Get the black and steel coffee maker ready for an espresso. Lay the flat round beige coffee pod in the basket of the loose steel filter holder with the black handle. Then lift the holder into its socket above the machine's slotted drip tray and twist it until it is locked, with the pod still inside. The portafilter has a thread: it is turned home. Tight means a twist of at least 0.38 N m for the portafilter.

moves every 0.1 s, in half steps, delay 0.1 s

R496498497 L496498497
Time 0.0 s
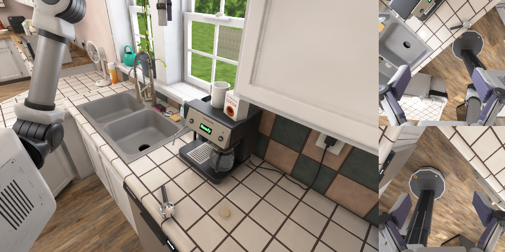C534 R506597238500600500496500400096e434510241 L482522420500600500496500400096e416506402

L504514491500506502500
L516538481499514504500
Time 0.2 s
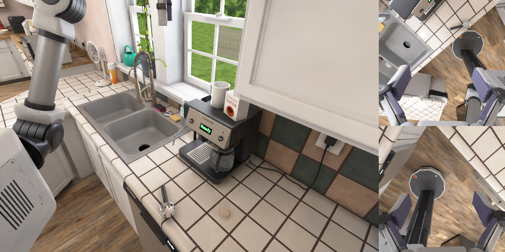C534 R506597238500600500496500400096e434510241 L483523420499600500494500400096e416506402

R498500498 L530568469499526506500
L542592459497534507500
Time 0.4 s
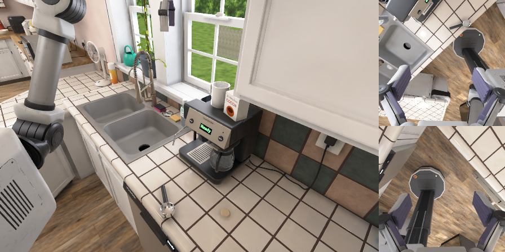C534 R506597238500600500496500400096e434510241 L486530418497600500486499401096e416507401

L548610452496540509500
L550614451496542509500
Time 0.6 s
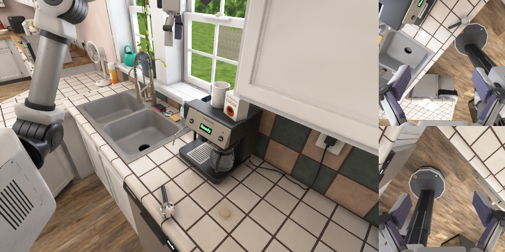C534 R506597238500600500496500400096e434511241 L491541413493600499473497404096e419507401

L549614448497542507500
L549614448497542506500
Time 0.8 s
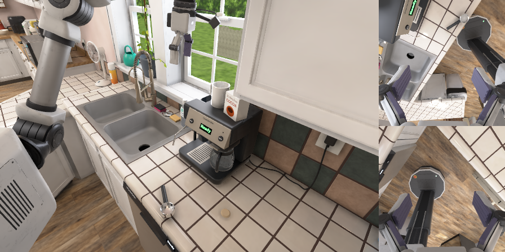C534 R507597238500600500496500400096e434510241 L498556407489599500456495411096e424508399

L549616448497542504500
L548614450497542504500
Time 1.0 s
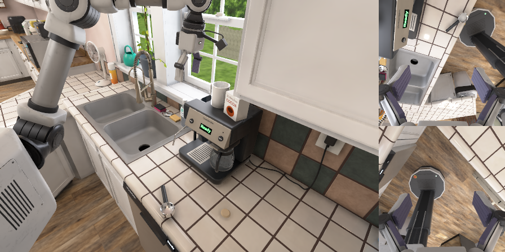C534 R506597238500600500496500400096e434510241 L503568402486599501443493418096e429510396

L548614450500540502500
L546616450500540502466
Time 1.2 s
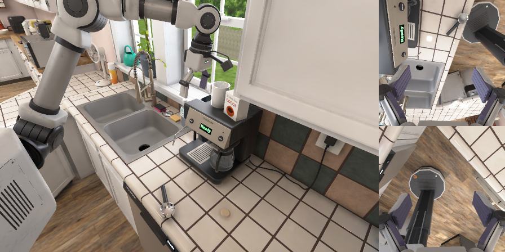C534 R506597238500600499496499400096e434510241 L507577398485599502435492425096e436512393

L546618450498540502500
L544618451498540502500
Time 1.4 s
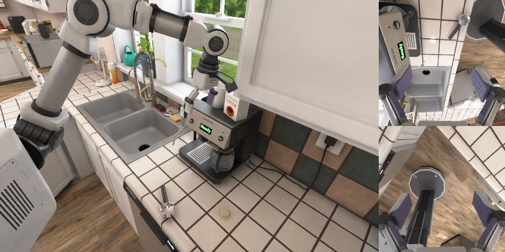C534 R506597238500600500496500400096e434510241 L512589393484599504425490435075e443516388

L544620453500540500500
L543620455500540500500
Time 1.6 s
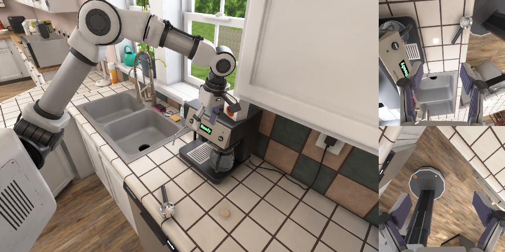C534 R506597238500600499496499400096e434510241 L517604388484598507415489449062e450520384

L541620457500540500500
L540622459500542498500
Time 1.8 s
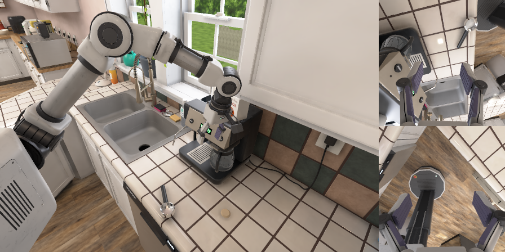C534 R506597238500600500496500400096e434510241 L521613385483598508410488458062e457526379

L540624461501544496500
L540624463499544496500
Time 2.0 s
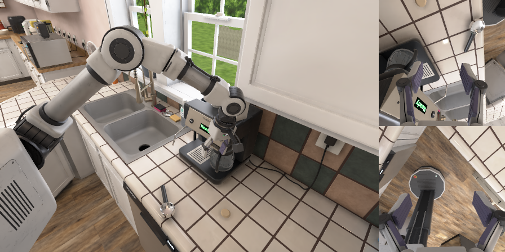C534 R506597238500600500496500400096e434510241 L525626381485598511405489472062e464533374

L539624465497542495500
L539628467495544495500
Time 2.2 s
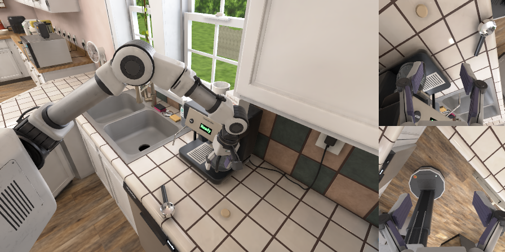C534 R506597238500600500496500400096e434510241 L529639377487598513402489487062e469542371

L538626473493542495500
L535622474491540492500
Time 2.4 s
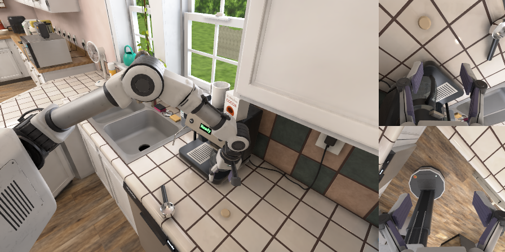C534 R506597238500600500496500400096e434510241 L533652374490599512401489502062e474551368

L533616478488536490500
L528610483486534489500
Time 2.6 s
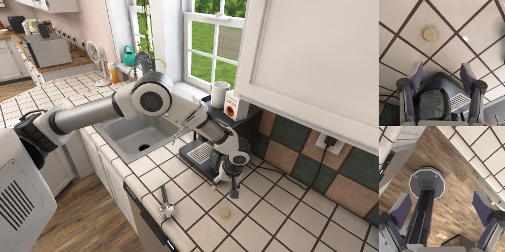C534 R506597238500600500496500400096e434510241 L537664372493599510401492515062e478560367

L523594488484526489500
L520576494486518489500
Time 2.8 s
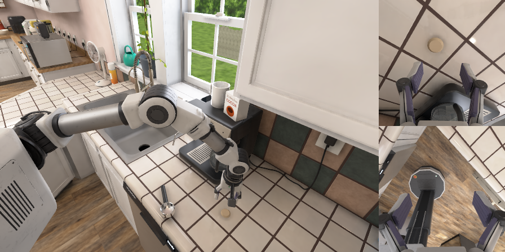C534 R506597238500600500496500400096e433510241 L539675370496600505403495525062e480569368

L513548496489510492500
L504520499495506495500
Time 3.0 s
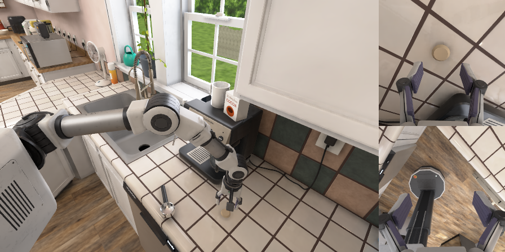C534 R506597238500600500496500400096e433510241 L541681370499600501404498529062e481574369

hold
hold
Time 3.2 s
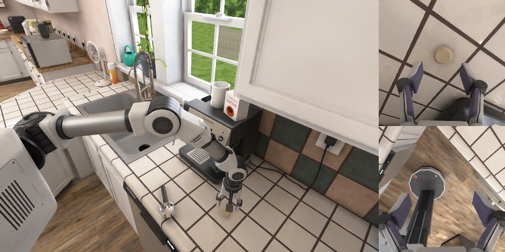C534 R506597238500600500496500400096e433510241 L541681370500600500405500530062e481574369

hold
hold
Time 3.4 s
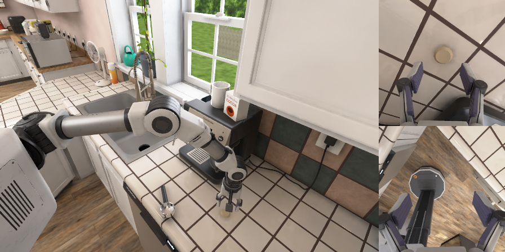C534 R506597238500600500496500400096e434510241 L541681370500600500405500530062e481574369

hold
L496498499
hold
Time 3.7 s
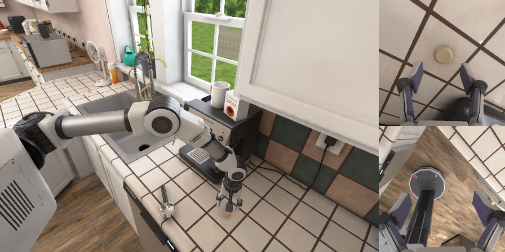C534 R506597238500600500496500400096e434510241 L541681370500600500405500530062e481574369

hold
L496500499
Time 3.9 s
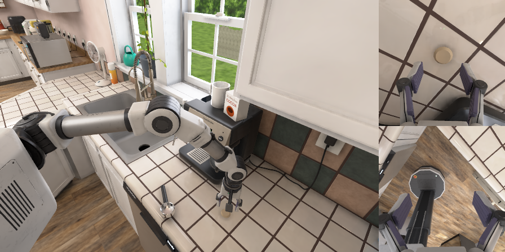C534 R506597238500600500496500400096e434510241 L541681370500600500405500530062e481573369

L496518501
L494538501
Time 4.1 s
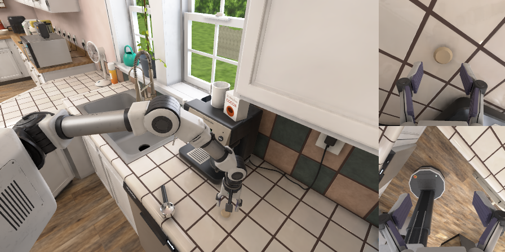C534 R506597238500600500496500400096e434510241 L541681370500600500405500530062e481575369

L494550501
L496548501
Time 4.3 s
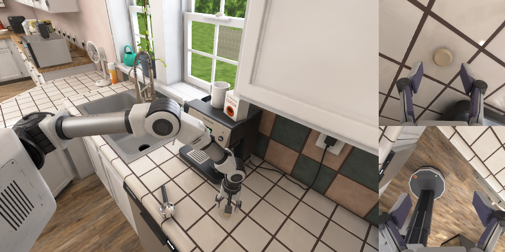C534 R506597238500600500496500400096e434510241 L540688370500600500405500530062e482579369

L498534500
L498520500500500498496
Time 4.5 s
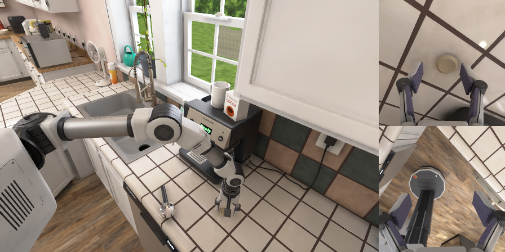C534 R507597238500600500496500400096e434510241 L540692370500600500405500530062e482583369

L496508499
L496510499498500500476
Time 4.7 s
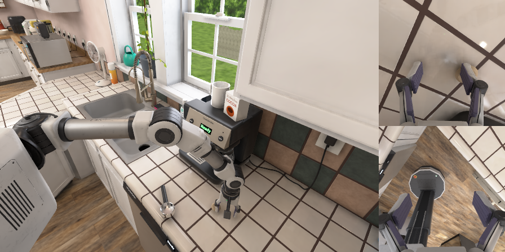C534 R506597238500600500496500400096e434510241 L540692370500600501405500530059e482583369

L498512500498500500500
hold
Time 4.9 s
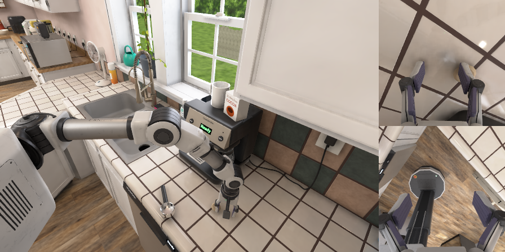C534 R505597238500600500496500400096e434510241 L539691370499600501405499530041e482583369

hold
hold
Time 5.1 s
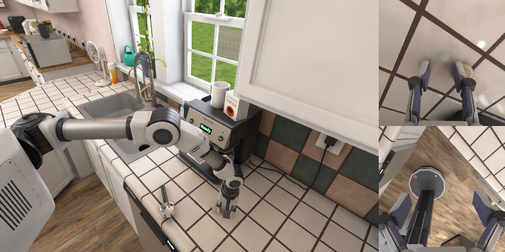C534 R506597237500600500496500400096e434511241 L540691370499600501405498530038e482584369

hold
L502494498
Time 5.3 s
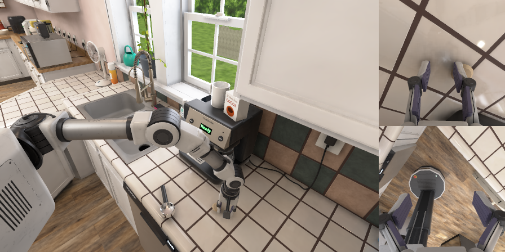C534 R506597237500600500496500400096e434511241 L540691370498600501405498530039e482584369

L500472500497500495511
L488454510
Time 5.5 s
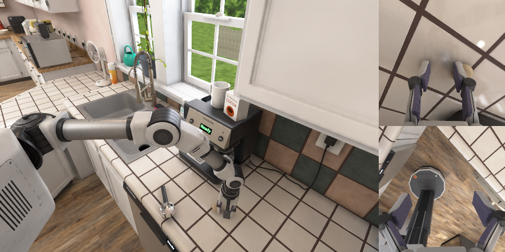C534 R506597238500600500496500400096e434511241 L540690370499600501405498530037e482581369

L467446522498500498523
L451456531
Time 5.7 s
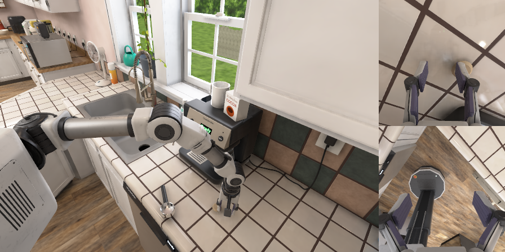C534 R507597238500600500496500400096e434510241 L538685372500600500405500530060e481573371

L451470533
L467486522
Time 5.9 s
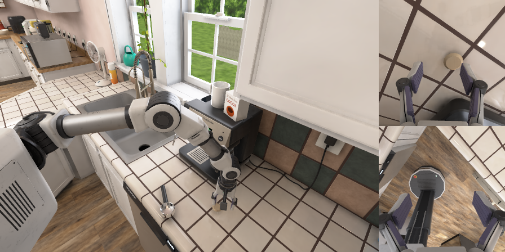C534 R506597238500600500496500400096e433510241 L534682375501600500405500530062e480567374

hold
L500500500
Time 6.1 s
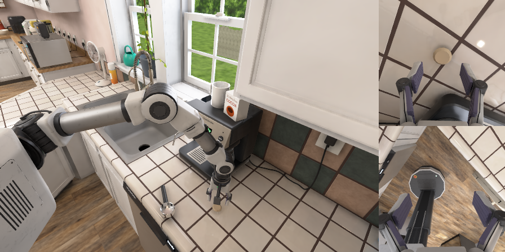C534 R506597238500600500496500400096e434510241 L531681377501600500405501530062e479566375

hold
hold
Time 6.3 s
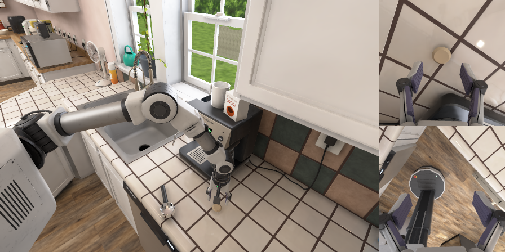C534 R507597238500600500496500400096e434510241 L532681377500600500405500530062e479566375

hold
hold
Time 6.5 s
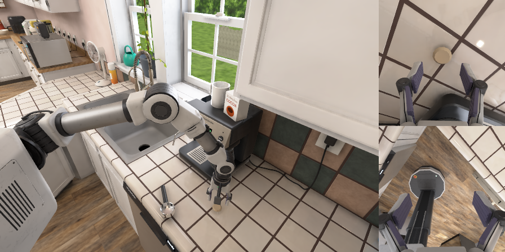C534 R507597238500600500496500400096e434510241 L532681377500600500405500530062e479566375

L496496499
L496496499
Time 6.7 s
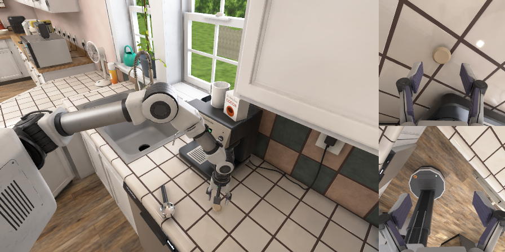C534 R506597238500600500496500400096e434510241 L531681377500600500405500530062e479566375

hold
hold
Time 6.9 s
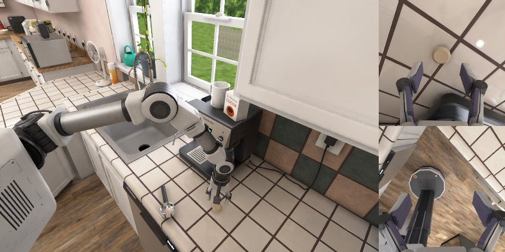C534 R506597238500600500496500400096e434510241 L531680377500600500405500530062e479566375

hold
L498504500500510500500
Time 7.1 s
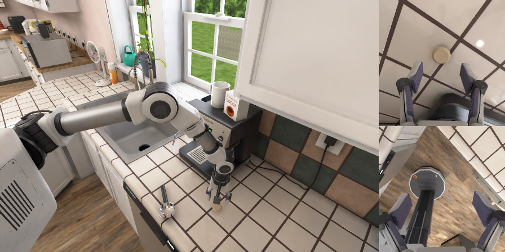C534 R506597238500600500496500400096e434510241 L531680377500600500405500530062e479566375

L498512500500520500500
L498518500500528500500
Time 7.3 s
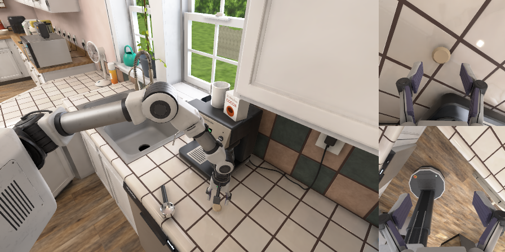C534 R506597238500600500496500400096e434510241 L531681377500600500406500534062e479567375

L498520500500530500500
L498522500500532500500
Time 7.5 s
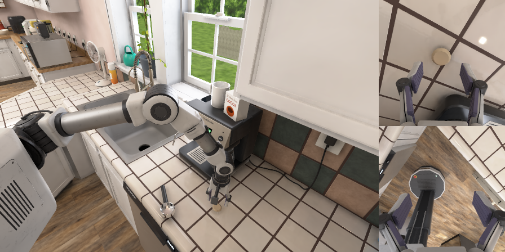C534 R506597238500600500496500400096e434510241 L531683377500600500410500543062e480569375

L498524500500532498500
L498530500500524498500
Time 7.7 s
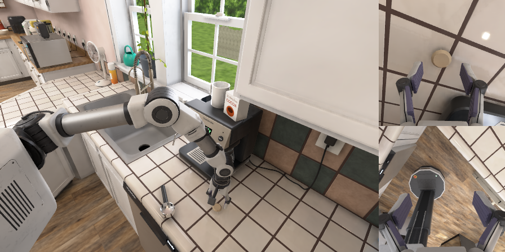C534 R506597238500600500496500400096e434510241 L532686377500600500415500553062e480571375

L498534500500514500500
L498528500
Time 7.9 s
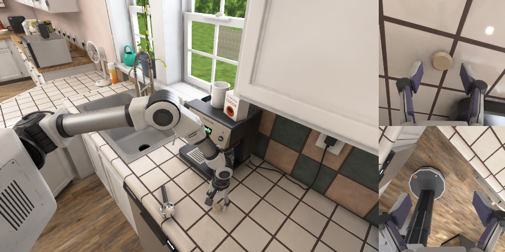C534 R506597238500600500496500400096e434510241 L532689377500600500420500560062e481574375

L496518499500500500496
L498508500500500498500
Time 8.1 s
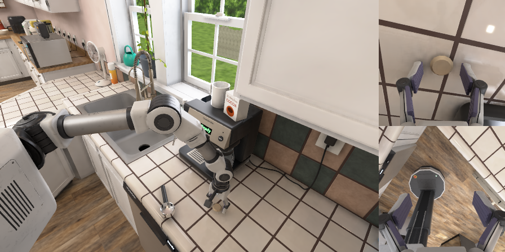C534 R506597238500600500496500400096e434510241 L532692377499600500421500561062e481576374

L498504500
hold
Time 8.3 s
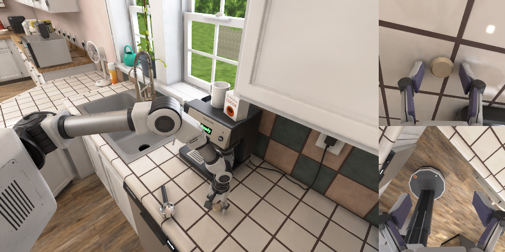C534 R506597238500600500496500400096e434510241 L532693377500600500421500561058e481577374

hold
L496498499500500500479
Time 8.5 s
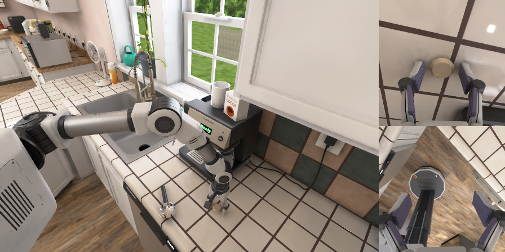C534 R506597238500600500496500400096e434510241 L532693377500600500421500561058e481577374

hold
hold
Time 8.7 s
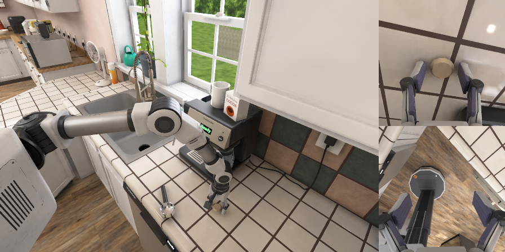C534 R506597238500600500496500400096e434510241 L532693377500600500421500561040e481577374

hold
hold
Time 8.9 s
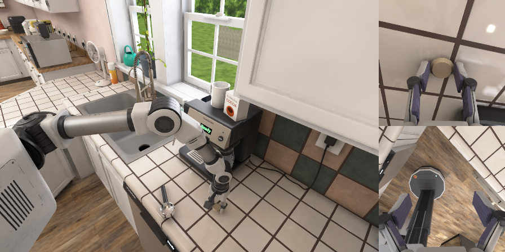C534 R506597238500600500496500400096e434510241 L532693377500600500421500561040e481577374

L498500502500500500494
hold
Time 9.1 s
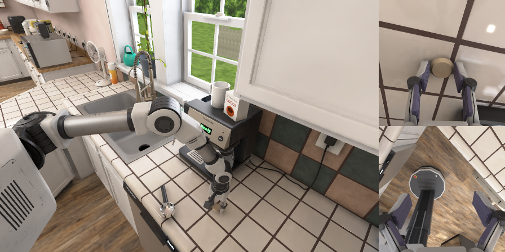C534 R506597238500600500496500400096e434510241 L532693377500600500421500561040e481577374

hold
L498500500
hold
L496490499
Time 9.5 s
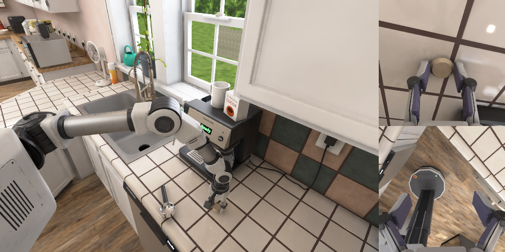C534 R506597238500600500496500400096e434510241 L532693377500600500421500561040e481577374

L496472497
L479458480500504502500
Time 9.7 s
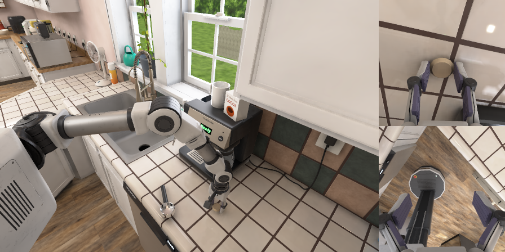C534 R507597238500600500496500400096e434510241 L531690376500600500421500561040e481575375

L451458450497512506500
L418464440494514509500
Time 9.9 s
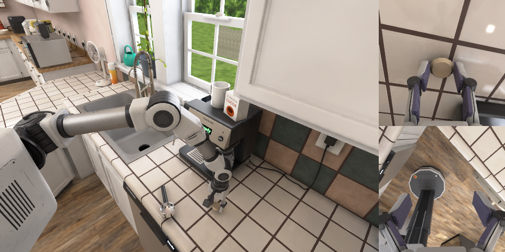C534 R507597238500600500496500400096e434510241 L528687373499600499423499564040e480569372

L395468451490508512500
L384468480483498513500
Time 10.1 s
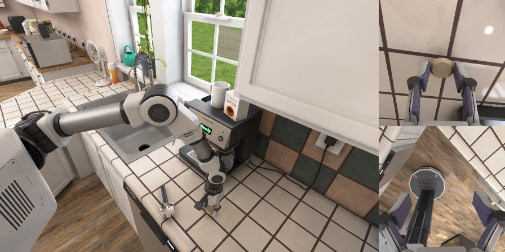C534 R506597237500600500496500400096e434510241 L518684367496600497425499566040e478562370

L380468508477488512500
L381470524476482510500
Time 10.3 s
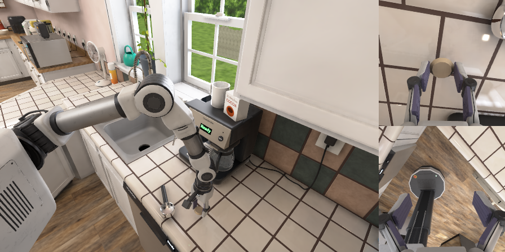C534 R506597237500600500496500400096e434510241 L503680368492599487422502562040e476555375

L381474528474480509500
L386482519476484510500
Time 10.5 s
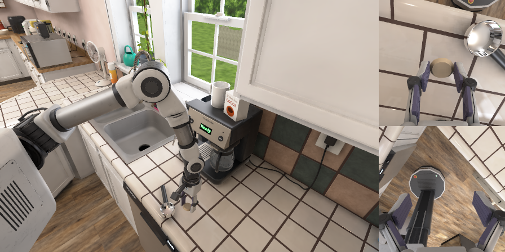C534 R506597238500600500496500400096e434510241 L491677371491597478418505557040e472550385

L403492508480490508500
L429504499487494506500
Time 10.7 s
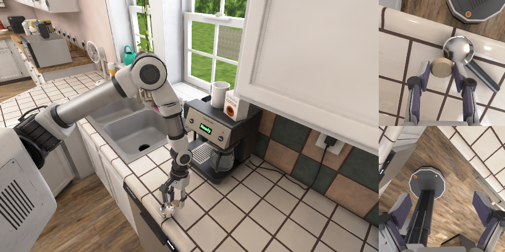C534 R506597238500600500496500400096e434510241 L484677371490596473416507554040e469549394

L456516496491498502500
L478522496
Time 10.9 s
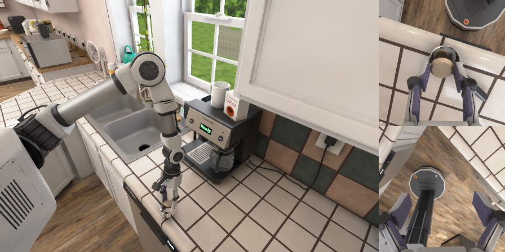C534 R506597238500600500496500400096e434510241 L479678371489595469416508553040e468550398

L493518497
hold
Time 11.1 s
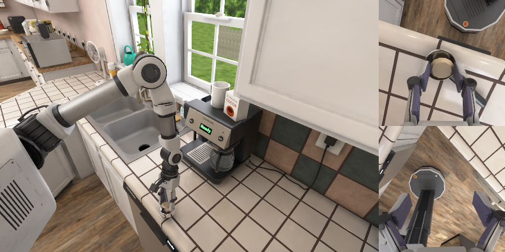C534 R507597238500600500496500400096e434510241 L478681371489594469416508553040e469552398

L498502500
L496498499
